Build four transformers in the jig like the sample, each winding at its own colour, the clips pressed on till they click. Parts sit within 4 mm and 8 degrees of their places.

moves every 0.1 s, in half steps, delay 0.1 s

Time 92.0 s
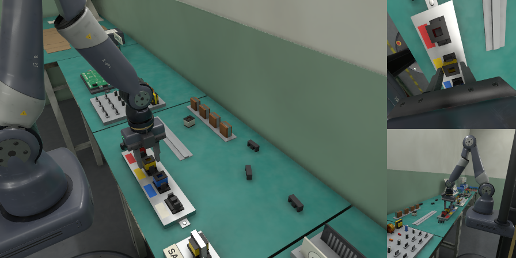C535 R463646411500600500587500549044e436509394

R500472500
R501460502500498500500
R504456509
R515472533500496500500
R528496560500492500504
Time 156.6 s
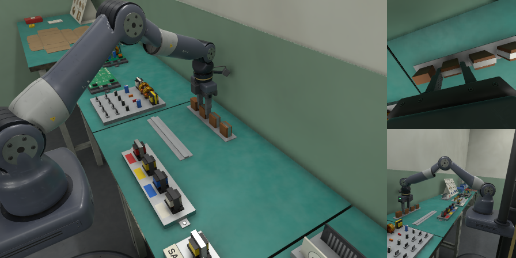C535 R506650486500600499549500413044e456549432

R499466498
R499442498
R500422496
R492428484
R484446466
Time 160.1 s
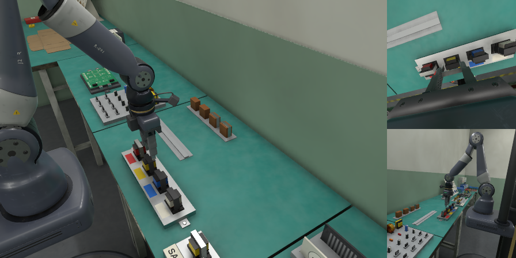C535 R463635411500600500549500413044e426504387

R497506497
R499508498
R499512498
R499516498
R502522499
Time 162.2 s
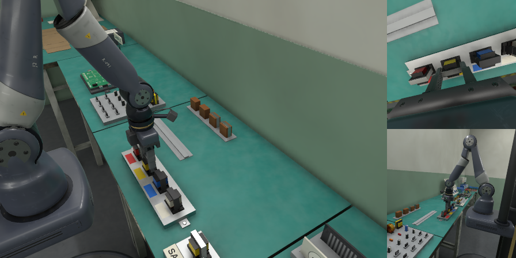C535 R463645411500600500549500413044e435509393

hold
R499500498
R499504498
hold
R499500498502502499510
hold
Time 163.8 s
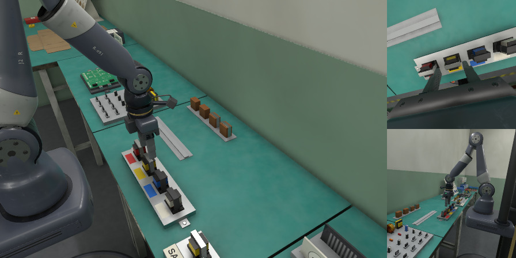C535 R466635414500600500549500413055e429506390

R565506573
R567510579
R567510579500498500500
R569512578
R568512576
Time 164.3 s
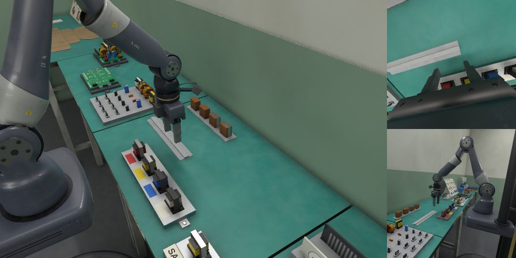C535 R484638436500600499549500413059e442515404

R568510576
R567510579
R567510577
R567510577
R564508572
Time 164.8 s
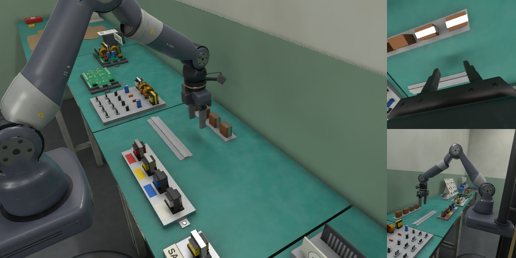C535 R503641457500600499549500413059e454531416

R556504564
R542500549
R524500528
R512498512
hold
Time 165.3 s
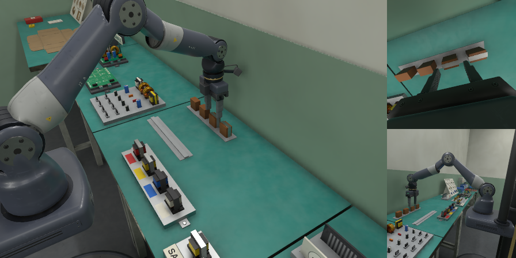C535 R515643471500600500549500413059e459542423

hold
hold
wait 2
R498498496
hold
hold
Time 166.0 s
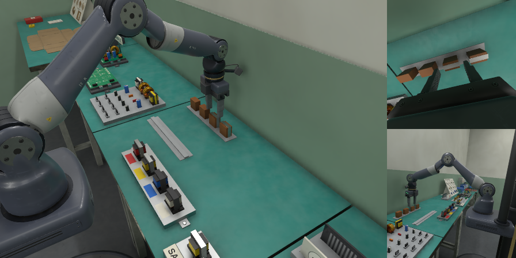C535 R515642471500600500549500413059e459542422

hold
R499510498
R499524498
R499530498
R499524498
R499518498
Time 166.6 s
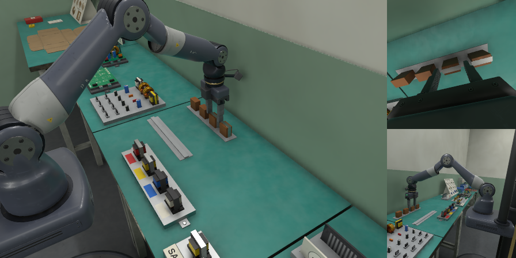C535 R515648471500600500549500413059e461544424

R499510498
R499504498
hold
R499498498500500500460
R499498498500500500460
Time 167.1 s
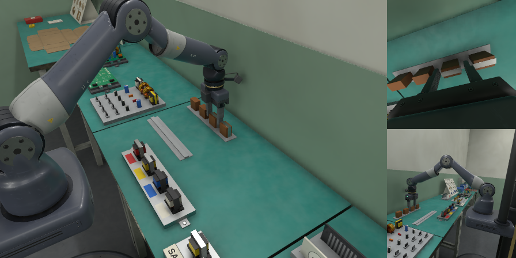C535 R515650471500600500549500413058e461545424

R499498498500500500460
R499498498500500500460
R499498498500500500490
R499498498500500500490
R499496498500500500490
R499486498
R499470498
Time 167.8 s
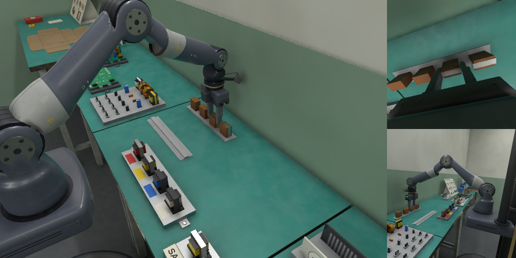C535 R515650471500600499549500413044e461545424

R498448496
R498430496
R496430491
R491442480
R478460453
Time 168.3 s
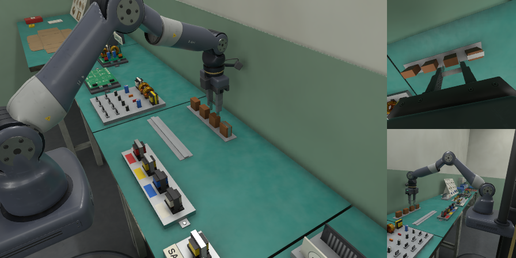C535 R514634470500600500549500413044e457536420

R466480427
R460490415
R458496409
R456500406
R457502407
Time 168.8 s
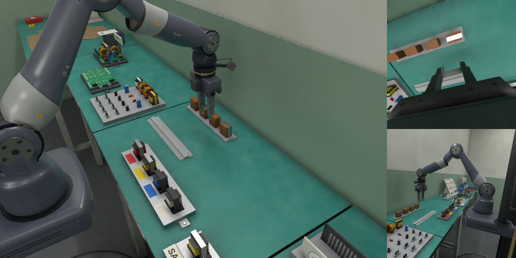C535 R504630449500600500549500413044e449521406

R458504409
R457504407
R457504407
R457506407
R457506407
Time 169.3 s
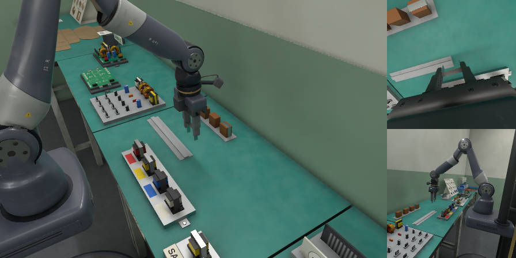C535 R493632424500600500549500413044e441511393

R457504407
R460504413
R465504424
R475502446
R484500466
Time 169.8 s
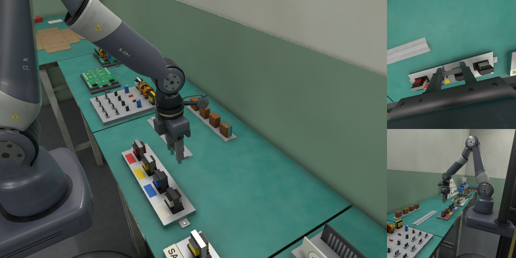C535 R483633403500600500549500413044e435507384

R492500484
hold
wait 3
R500500500
hold
hold
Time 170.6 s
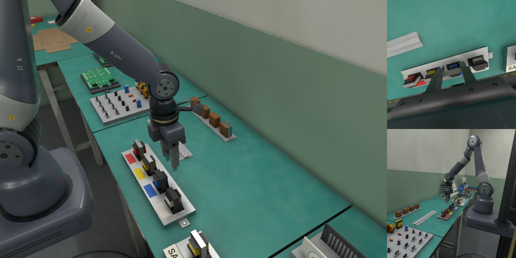C535 R481633398500600500549500413044e434506383

R484502490502500499500
R467504482503500497500
R464504479503500497500
R469504481
R479506488
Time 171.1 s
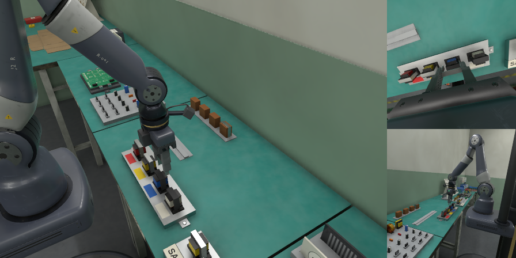C535 R474634394501600501549500413044e430504380

R490508493
R497508497
R499508498
R499512498
R500516500
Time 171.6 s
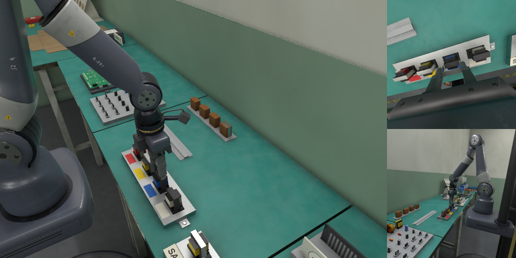C535 R473637394501600501549500413044e431505381

R500522500
R500526500
R500528500
R500526500
R500522500
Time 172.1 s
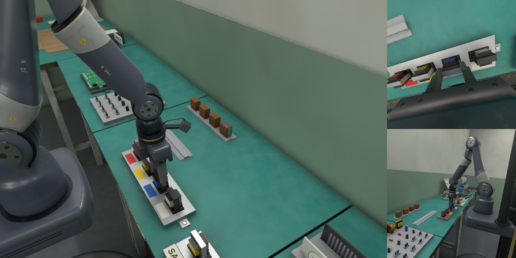C535 R473644394501600501549500413044e439508383

R499520498
R499516498
R497518499
R497520499
hold
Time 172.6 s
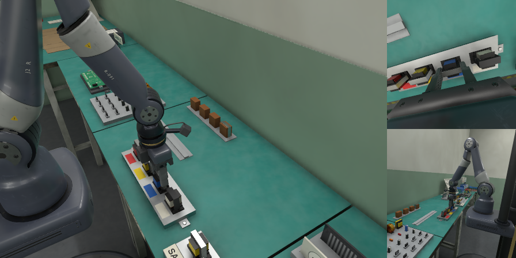C535 R473646394502600501549500413045e441509384

hold
R497510499
R497502499
R497498499
R497494499
hold
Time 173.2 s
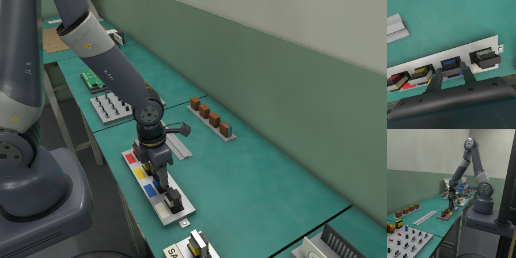C535 R472646394501600501549500413044e440509383

hold
hold
R502500499
R500502500
R500502500
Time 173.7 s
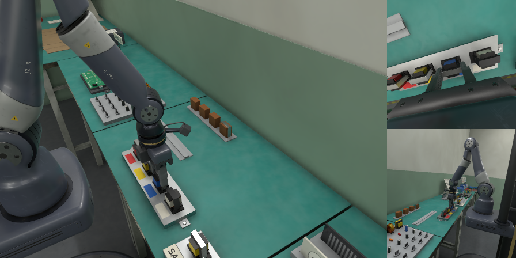C535 R473646394501600501549500413044e440509383

R499500498500500500510
R499500498
hold
hold
R500498500
R500486500
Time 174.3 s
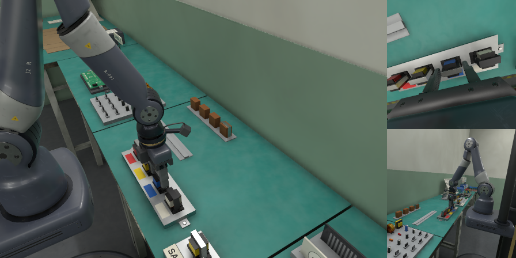C535 R473646394501600501549500413054e440509383

R500470500
R500454500
R503448503
R519466522
R537488547500500500505
